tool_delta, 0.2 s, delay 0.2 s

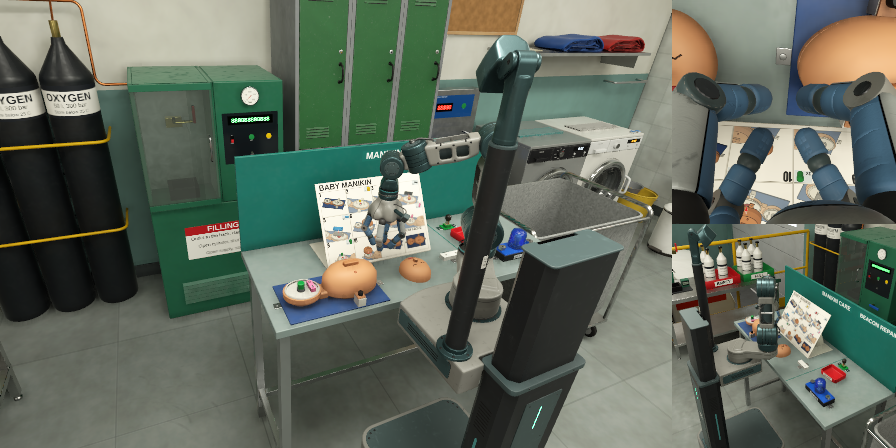R 178 683 1161, -1 100 0, -95 -1 30, 34, tips 0 -26 158, 27 0 157, 0 27 157, -26 0 157. Base. Camera 836, 2 47 88, 100 -5 0

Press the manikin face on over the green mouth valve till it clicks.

R421417521501500496499t500500499i500500500m500500500r500500500 B500500500
